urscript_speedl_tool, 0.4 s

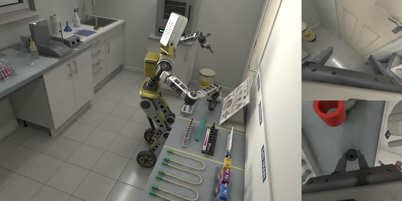R 567 1065 1558, 0 100 0, 98 0 -18, 31. L 639 792 2187, 69 71 14, 19 0 -98, 110. Base. Camera 1886, 3 55 84, 100 -6 0

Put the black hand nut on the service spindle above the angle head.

speedl(in_tool([0.001, 0.002, -0.112, -0.01, 0.00, -0.66]), a=5) # right
rq_move(255) # right
speedl(in_tool([0.000, 0.000, 0.000, 0.00, 0.00, 0.00]), a=5) # left
rq_move(0) # left
set_base([0.000, 0.000, 0.000])
